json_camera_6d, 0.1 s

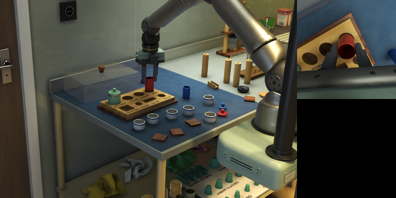R 5 -84 1896, -2 92 39, 94 -12 33, 36. Camera 738, 3 -92 -39
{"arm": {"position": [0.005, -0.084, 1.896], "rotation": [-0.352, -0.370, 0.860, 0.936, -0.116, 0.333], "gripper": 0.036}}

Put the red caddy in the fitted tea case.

{"arm": {"position": [0.004, -0.074, 1.900], "rotation": [-0.352, -0.371, 0.860, 0.936, -0.116, 0.333], "gripper": 0.032}}
